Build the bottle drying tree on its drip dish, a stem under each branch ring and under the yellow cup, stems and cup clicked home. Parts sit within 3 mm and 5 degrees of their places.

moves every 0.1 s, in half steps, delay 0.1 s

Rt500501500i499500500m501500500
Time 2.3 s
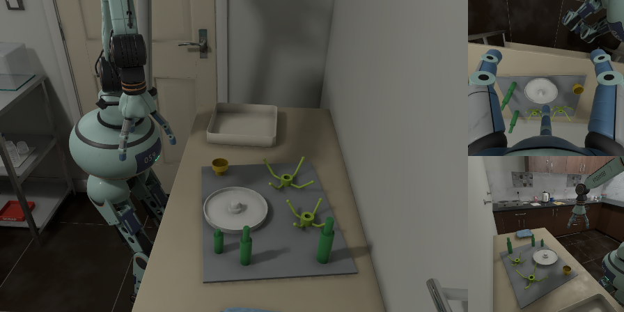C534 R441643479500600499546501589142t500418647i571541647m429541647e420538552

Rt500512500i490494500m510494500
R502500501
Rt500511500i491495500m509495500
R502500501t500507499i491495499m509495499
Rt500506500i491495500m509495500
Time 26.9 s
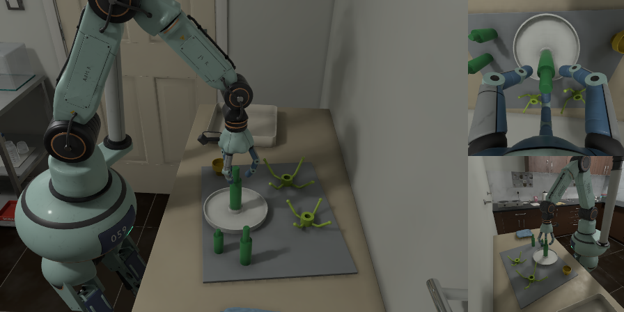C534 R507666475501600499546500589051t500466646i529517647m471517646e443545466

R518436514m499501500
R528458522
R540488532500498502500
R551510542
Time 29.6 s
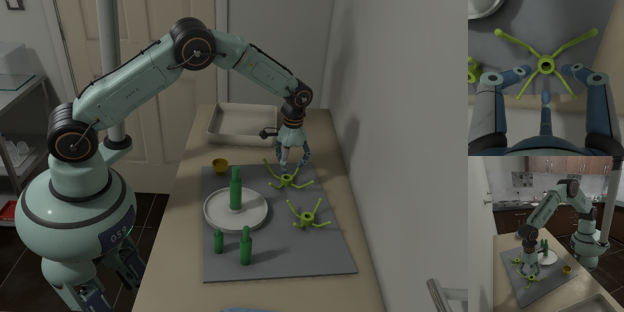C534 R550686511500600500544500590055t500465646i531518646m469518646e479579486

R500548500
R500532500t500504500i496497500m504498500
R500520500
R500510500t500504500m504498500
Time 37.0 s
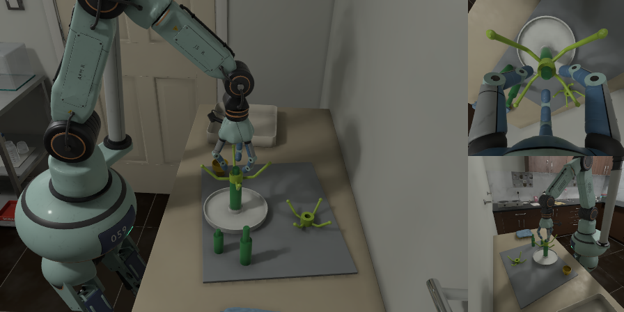C534 R507657474500600500595499533048t500468646i528516647m472516647e437543465

R508452447
R509474432
R510496422
R511516413
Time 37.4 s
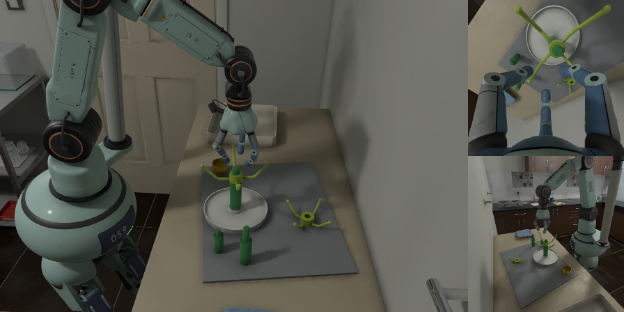C534 R508646463500600501595499533048t500468646i528516647m472516647e432541462

R512532411
R513544413
R511556415
R510560420
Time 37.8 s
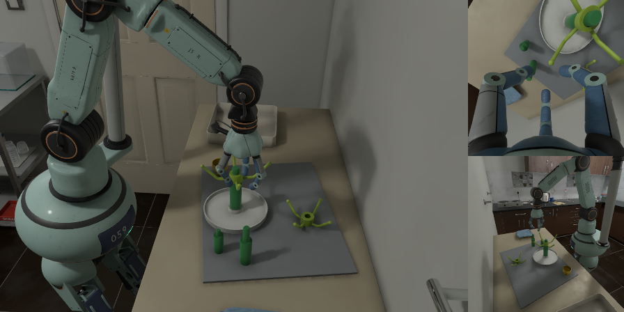C534 R510653444500600501594500533048t500468646i528516647m472516647e438544457

R508554437
R506544454
R503530470
R502518483
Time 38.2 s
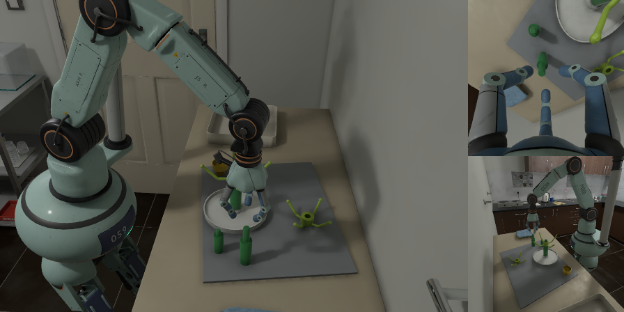C534 R512664429500600501595500533048t500468646i528516647m472516647e446549451

hold
R500502498
R500502500
hold
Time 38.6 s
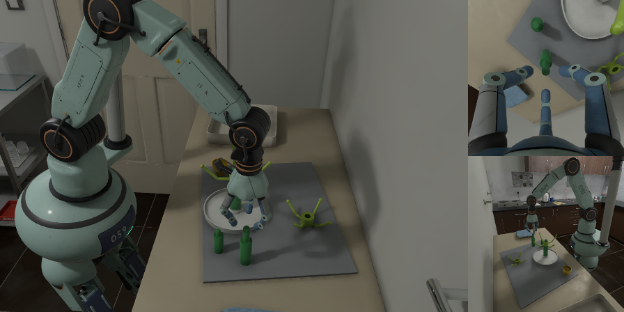C534 R512666427500600500594500533048t500468646i528516647m472516647e448550450

hold
hold
hold
R502512500
R502528500
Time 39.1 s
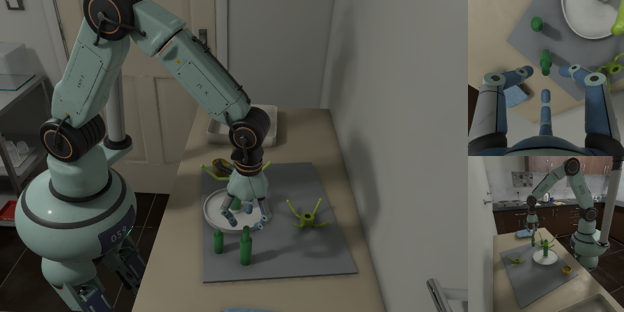C534 R512667427500600500595500533048t500468646i528516647m472516647e448550450

R502546500
R501556498
R500564498
R498564500
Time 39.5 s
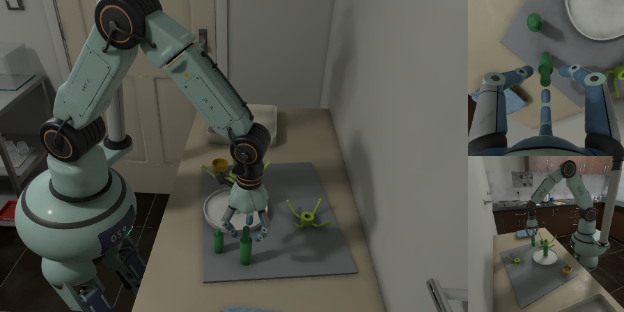C534 R513678427500600500594500533048t500468646i528516647m472516647e453554448

R498550500
R500532500t500505500i496497500m504498500
R500516500
R500508500t500505500i496497500m504498500
